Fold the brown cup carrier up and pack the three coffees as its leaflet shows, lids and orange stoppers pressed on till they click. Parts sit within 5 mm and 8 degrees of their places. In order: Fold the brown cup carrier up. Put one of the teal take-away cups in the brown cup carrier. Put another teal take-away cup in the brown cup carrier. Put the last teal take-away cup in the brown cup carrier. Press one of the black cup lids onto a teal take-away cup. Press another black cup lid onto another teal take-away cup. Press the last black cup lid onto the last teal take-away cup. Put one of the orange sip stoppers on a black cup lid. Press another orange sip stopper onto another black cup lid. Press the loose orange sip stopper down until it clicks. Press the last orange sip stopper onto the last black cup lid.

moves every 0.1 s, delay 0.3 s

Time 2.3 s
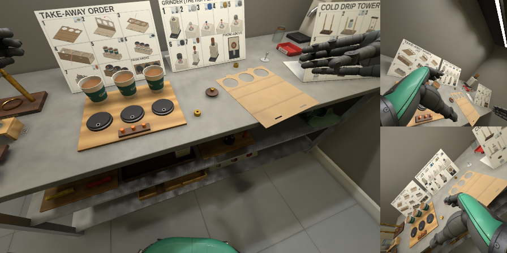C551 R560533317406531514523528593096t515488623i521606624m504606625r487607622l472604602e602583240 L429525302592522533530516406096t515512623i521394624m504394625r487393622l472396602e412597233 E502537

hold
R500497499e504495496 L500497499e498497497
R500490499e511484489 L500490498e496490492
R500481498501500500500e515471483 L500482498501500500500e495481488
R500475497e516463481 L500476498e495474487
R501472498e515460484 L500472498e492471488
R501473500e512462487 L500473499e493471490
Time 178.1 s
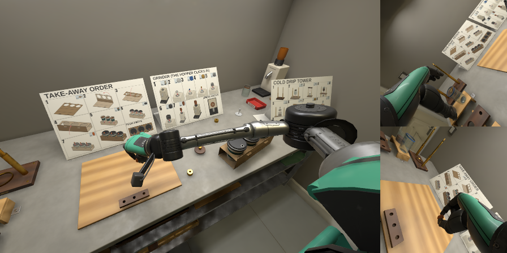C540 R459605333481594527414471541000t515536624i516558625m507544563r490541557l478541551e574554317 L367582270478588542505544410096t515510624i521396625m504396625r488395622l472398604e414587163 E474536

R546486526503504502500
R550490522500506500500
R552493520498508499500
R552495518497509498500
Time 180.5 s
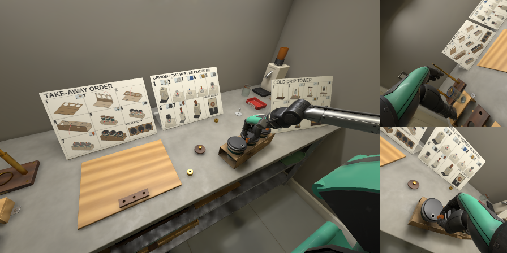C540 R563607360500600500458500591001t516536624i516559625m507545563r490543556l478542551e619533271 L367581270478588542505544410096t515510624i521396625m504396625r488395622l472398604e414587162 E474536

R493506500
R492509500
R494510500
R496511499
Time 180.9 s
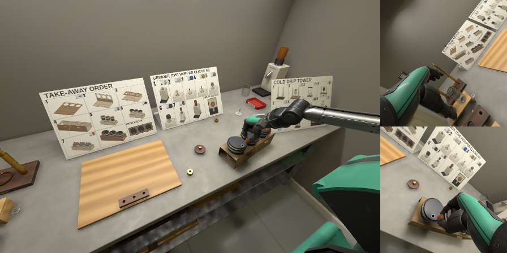C540 R562607360500600500458500591001t516536624i516559625m507545563r490543556l478542551e619533272 L367581270478588542505544410096t515510624i521396625m504396625r488395622l472398604e414586163 E474536

R498510499t501512496
R500506500
hold
hold
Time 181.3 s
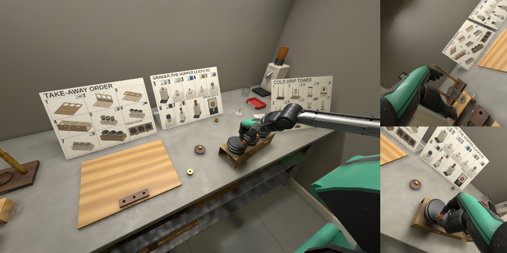C540 R560611360500600500458500591001t516536624i516559625m507545563r490543556l478542551e618534274 L367581270478588542505544410096t515510624i521396625m504396625r488395622l472398604e414586162 E474536

hold
hold
Rt500509497i501490497
R500499500t500503499i500497499
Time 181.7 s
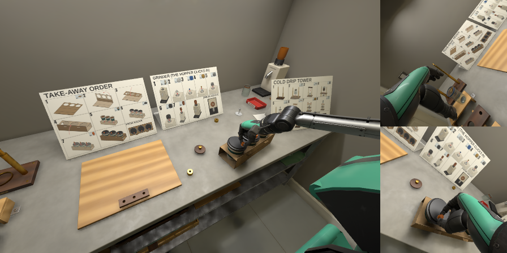C540 R560613360500600500458500591001t516536624i516559625m507545563r490543556l478542551e618534275 L367581270478588542505544410096t515510624i521396625m504396625r488395622l472398604e414586162 E474536

R500498500t500499500i500501500
R500496500t500499500
R500491500t500498500i500501500
R501488498t501498500i500502500
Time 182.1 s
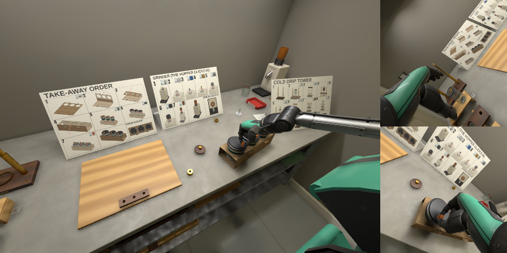C540 R560613360500600500458500591002t516536624i516559625m507545563r490543556l478542551e618534275 L367581270478588542505544410096t515510624i521396625m504396625r488395622l472398604e414586162 E474536

R506490486t501494500i500506500m500500502r500499501l500499501
R510495476t500489500i500511500r500499502l500500503
R508499480t499484500i499515500m500499507r500498506l500499504
R504501491t499486500i499512500m500500506r500499504l501497504
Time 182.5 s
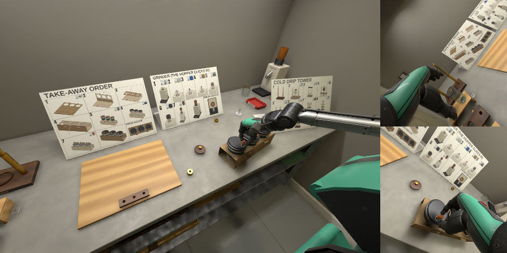C540 R560609359500600500458500591006t516533624i516562625m507545563r490543556l478542551e619533274 L367581270478588542505544410096t515510624i521396625m504396625r488395622l472398604e414586162 E474536

R501504499m500500506r500499506l501498505
R500505501i500503500m500499505r500499505
R499504501
Rr500500502l501500501
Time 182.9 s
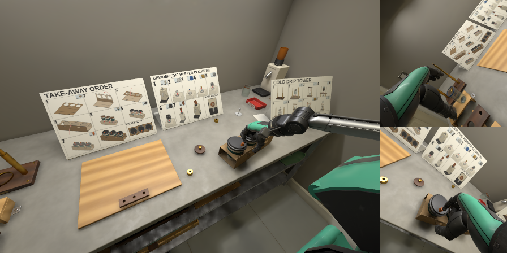C540 R563609353500600500458500591029t515517624i515577625m507544570r490541561l478539556e620531267 L367581270478588542505544410096t515510624i521396625m504396625r488395622l472398604e414587163 E474536

hold
Ri500502500
hold
hold
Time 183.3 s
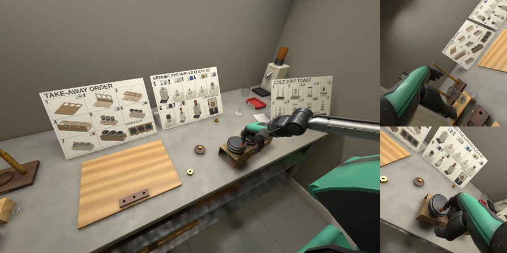C540 R562610353500600500458500591032t515514624i515578625m507543574r490540566l479539559e620531268 L367581270478588542505544410096t515510624i521396625m504396625r488395622l472398604e414587163 E474536

hold
R500499500i500502500
R500498500
R501498501
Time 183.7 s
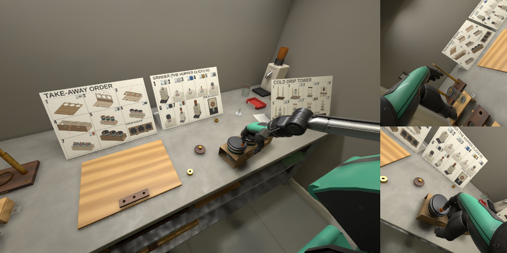C540 R562610353500600500458500591032t515514624i515579625m507543574r490540566l479539559e620531267 L367581270478588542505544410096t515510624i521396625m504396625r488395622l472398604e414587163 E474536

R502499501i500499500
R502503500i500499500
R502507499
R502509498e501504499
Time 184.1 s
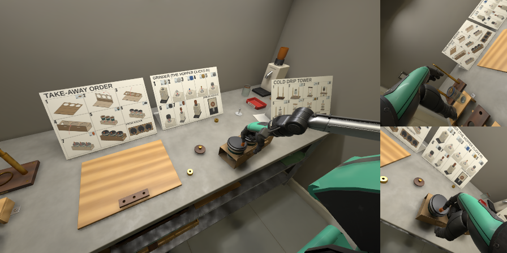C540 R563609353500600500458500591033t515514624i515580625m507543574r490540566l479539559e620531267 L367581270478588542505544410096t515510624i521396625m504396625r488395622l472398604e414586162 E474536

R503512497
R503512497
hold
hold
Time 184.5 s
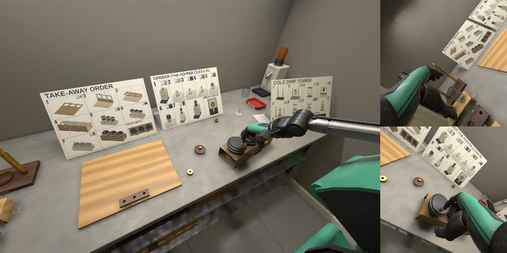C540 R563611353500600502458498591033t515514624i515581625m507543574r490540566l479539559e621532267 L367582270478588542505544410096t515510624i521396625m504396625r488395622l472398604e414587163 E474536

Ri501497501
Ri501496501
hold
Ri501496501
R503511498i501495501
R503511497
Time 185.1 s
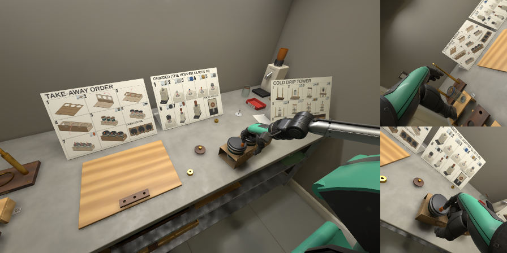C540 R563611353499600503458496591033t515514624i515581625m507543574r490540566l479539559e621532267 L367582270478588542506544410096t515510624i521396625m504396625r488395622l472398604e414587163 E474536

R503511496
R503511496
Ri501494500
hold
Ri501493500
hold
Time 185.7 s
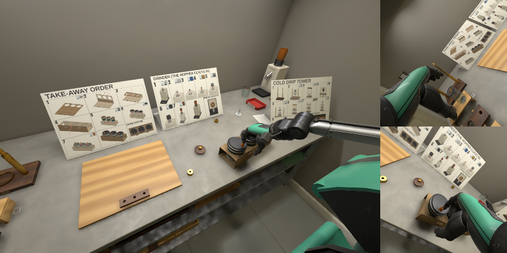C540 R563611353499600504458496590033t515514624i515581626m507543574r490540566l479539559e621532266 L367582270478588542505544410096t515510624i521396625m504396625r488395622l472398604e414587163 E474536

R503510498
R501505500i501493500
R500500502
R499497502
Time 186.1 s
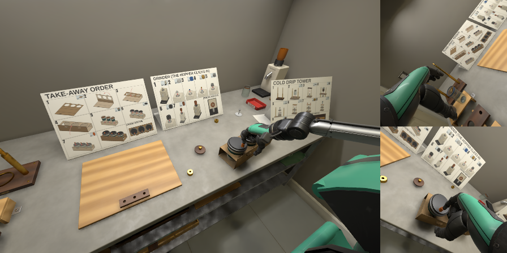C540 R563611353499600504458496591033t515514624i515580626m507543574r490540566l479539559e621532266 L367582270478588542505544410096t515510624i521396625m504396625r488395622l472398604e414587163 E474536

R499496500
Ri501500500
R500498499i500504500
Ri499505500
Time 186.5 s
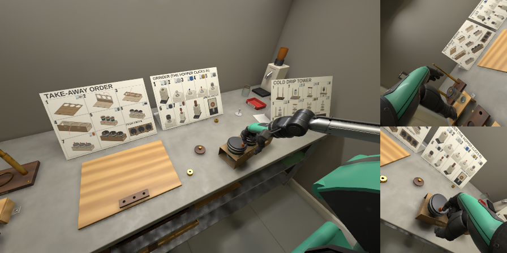C540 R563610352500600501458499591030t515514624i516574626m507543574r490540566l479539559e620532266 L367582270478588541505544410096t515510624i521396625m504396625r488395622l472398604e414587162 E474536

hold
Ri499502500
hold
R500501500
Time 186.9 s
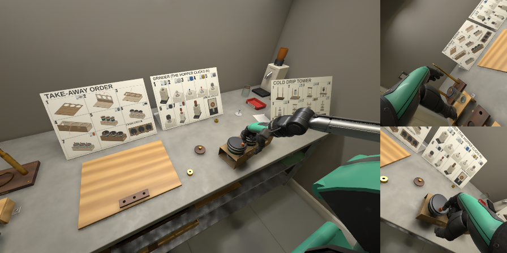C540 R563609352500600500458500591031t515514624i515578626m507543574r490540566l479539559e621532266 L367582270478588542505544410096t515510624i521396625m504396625r488395622l472398604e414587163 E474536

R500502500
R500505500
R501507499
R502508498
R503510497
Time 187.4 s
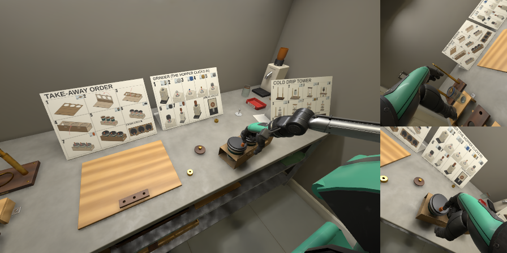C540 R563610352500600500458500591032t515514624i515579626m507543574r490540566l479539559e620532267 L367582270478588542505544410096t515510624i521396625m504396625r488395622l472398604e414587163 E474536

R503511497
R503512498
R503511498i501499500
hold
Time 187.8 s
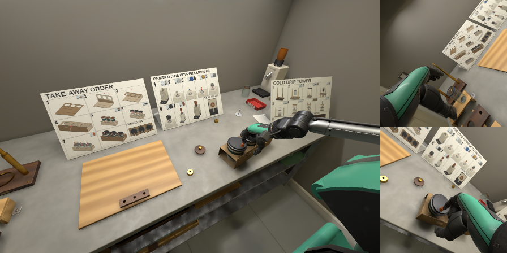C540 R563611353499600502458498591032t515514624i515580625m507543574r490540566l479539559e621532267 L367582270478588542505544410096t515510624i521396625m504396625r488395622l472398604e414587163 E474536

hold
Ri501498501
Ri501497501
R502507499
R500502501
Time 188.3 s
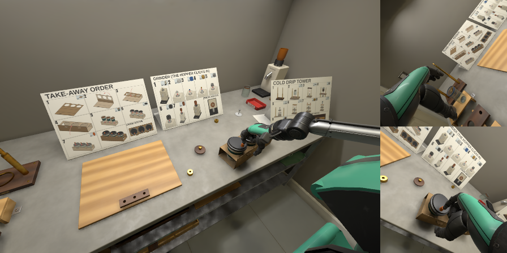C540 R563611353499600503458497591033t515514624i515581625m507543574r490540566l479539559e621532267 L367582270478588542506544410096t515510624i521396625m504396625r488395622l472398604e414587163 E474536

R499497502
R499493502i500498500
R500483501i500499500
R502470500501499500500i500501500
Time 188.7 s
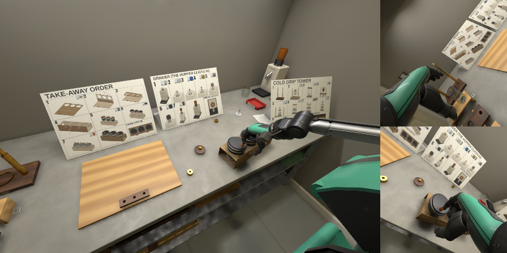C540 R563611352499600502458498591032t515514624i515579626m507543574r490540566l479539559e621531266 L367582270478588542505544410096t515510624i521396625m504396625r488395622l472398604e414587163 E474536

R509460501504499502500e504497478
R518454503509498505500e504497468
R526451506512499506500e503497464
R527451508512500506500i499500500e502502468
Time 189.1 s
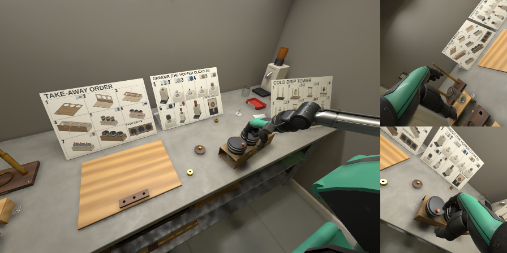C540 R564602353500600502457498590032t515514624i516578626m507543574r490540566l479539559e621530264 L367582270478588542505544410096t515510624i521396625m504396625r488395622l472398604e414587162 E474536

R523461509510501505500e501504478
R517478508507501504500
R511492505504501503500
R505498503
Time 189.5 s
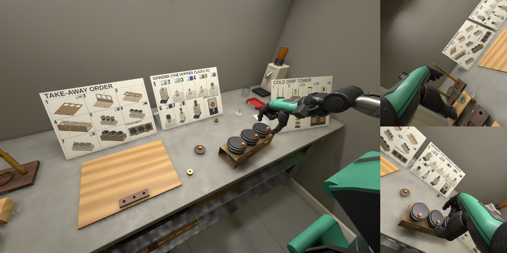C540 R573582356492598518457480588032t515514624i515579626m507543574r490540566l479539559e622530251 L367582270478588542505544410096t515510624i521396625m504396625r488395622l472398604e414587163 E474536

hold
hold
hold
hold
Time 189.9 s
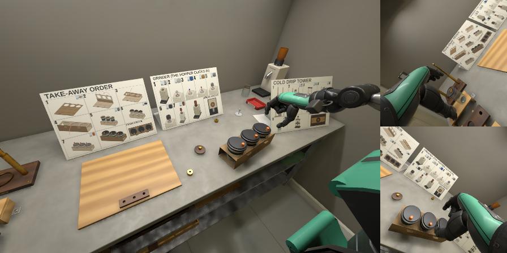C540 R577578358489597523459474588032t515514624i515579626m507543574r490540566l479539559e622531247 L367582270478588542505544410096t515510624i521396625m504396625r488395622l472398604e414587162 E474536

hold
R499500500
hold
R500500500501500500500
R500500500
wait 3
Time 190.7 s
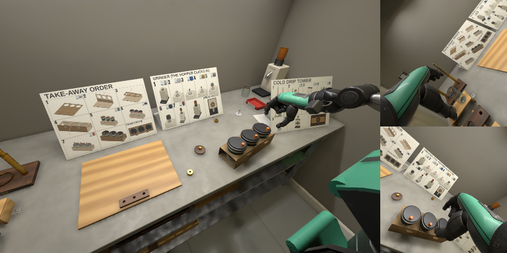C540 R577579358489597524459474587032t515514624i515579626m507543574r490540566l479539559e622531247 L367582270478588542505544410096t515510624i521396625m504396625r488395622l472398604e414587163 E474536

hold
hold
hold
hold
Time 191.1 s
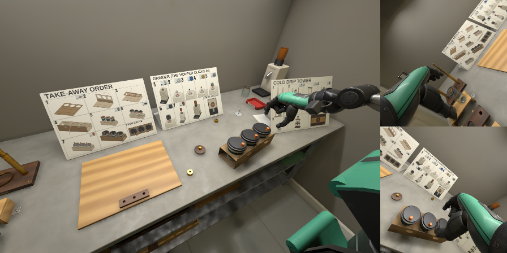C540 R577578358489597524459474587032t515514624i515579626m507543574r490540566l479539559e622531247 L367582270478588542505544410096t515510624i521396625m504396625r488395622l472398604e414587163 E474536

hold
hold
hold
hold
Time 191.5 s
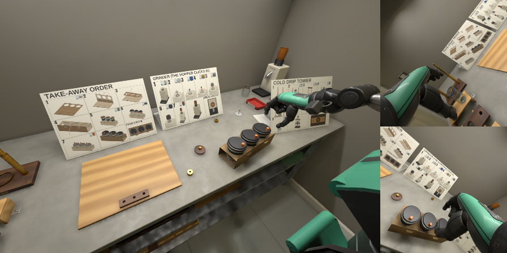C540 R577578358489597524459474587032t515514624i515579626m507543574r490540566l479539559e622531247 L367582270478588542505544410096t515510624i521396625m504396625r488395622l472398604e414587163 E474536

done
